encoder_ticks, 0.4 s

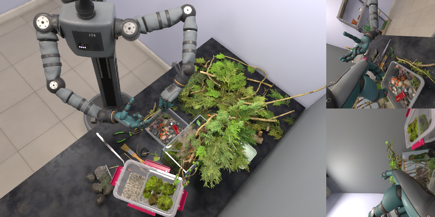R joints 55 -4 -94 57 -129 -47 -38, 417 249 1075, -31 62 72, 77 61 -20, 96, tips 15 -12 123, 24 106 124, 7 106 125, -10 41 66, -22 39 59. L joints 53 113 -78 114 -44 37 83, 320 389 949, 31 15 -94, -45 89 0, 33, tips 15 -23 124, 24 -71 126, 7 -71 125, -10 -40 66, -21 -39 59. Torso joints 752. Camera 925 277 2042, -48 7 -88, -1 100 8
2679,1998,973,2697,580,1514,1612,96,15,-12,123,24,106,124,7,106,125,-10,41,66,-22,39,59,2654,3336,1160,3345,1549,2464,2994,33,15,-23,124,24,-71,126,7,-71,125,-10,-40,66,-21,-39,59,752

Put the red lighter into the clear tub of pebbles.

done
